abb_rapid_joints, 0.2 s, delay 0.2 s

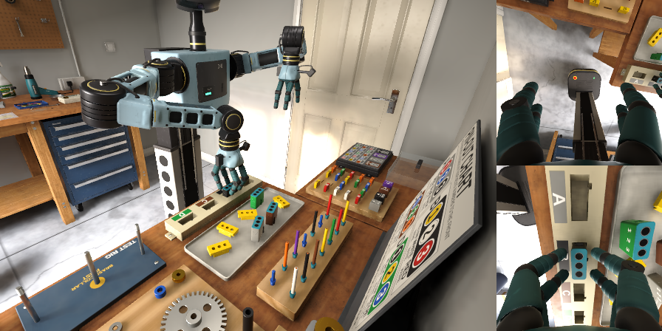R joints 81 76 -97 129 -102 80 -115, 360 -269 55, 0 0 -100, 99 -17 0, 33, tips 19 -25 131, 19 24 131, -19 24 131, -19 -24 131. L joints 103 31 -81 106 -75 101 -13, 408 68 262, 0 0 -100, 0 -100 0, 112, tips 19 66 131, 19 -66 131, -19 -66 131, -19 66 131. Torso joints 748. Base. Camera 738 -850 482, -42 78 -46, 88 48 2
T_ROB_R: MoveAbsJ [80.7,75.7,-96.6,129.4,-102.1,79.6,-115.2], vmax, fine, tool0;
T_ROB_R: g_MoveTo 32.7;
T_ROB_R: Set_thumb [18.6,-24.7,131.0];
T_ROB_R: Set_index [18.6,24.2,131.3];
T_ROB_R: Set_middle [-18.6,24.4,131.2];
T_ROB_R: Set_ring [-18.6,-24.3,131.4];
T_ROB_L: MoveAbsJ [102.8,30.8,-81.3,105.7,-75.0,101.5,-12.8], vmax, fine, tool0;
T_ROB_L: g_MoveTo 111.7;
T_ROB_L: Set_thumb [18.5,66.1,131.0];
T_ROB_L: Set_index [18.6,-66.1,131.0];
T_ROB_L: Set_middle [-18.6,-66.1,131.0];
T_ROB_L: Set_ring [-18.6,66.1,131.0];
Set_torso [747.7];
Set_base [0.0,0.0,0.0];

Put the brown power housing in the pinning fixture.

T_ROB_R: MoveAbsJ [86.4,66.0,-91.7,110.2,-93.3,85.8,-134.5], vmax, fine, tool0;
T_ROB_R: g_MoveTo 38.9;
T_ROB_R: Set_thumb [18.6,-27.6,130.9];
T_ROB_R: Set_index [18.6,27.6,131.2];
T_ROB_R: Set_middle [-18.6,27.8,131.1];
T_ROB_R: Set_ring [-18.6,-27.6,131.3];
T_ROB_L: MoveAbsJ [102.7,30.7,-81.4,105.6,-75.2,101.4,-12.9], vmax, fine, tool0;
Set_torso [748.6];
